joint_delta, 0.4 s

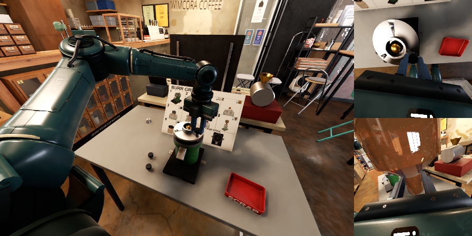R joints 89 69 -105 78 13 59 71, 552 -301 276, 41 91 1, 91 -41 0, 42. L joints 117 34 -114 96 112 -80 45, 472 153 221, -1 0 -100, -19 -98 0, 24. Torso joints 346. Base. Head 29 35. Camera 106 42 532, 72 39 -57, 48 -88 0

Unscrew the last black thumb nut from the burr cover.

R499499500499501500500490 L540481442496535539983491 B500500500 E500500
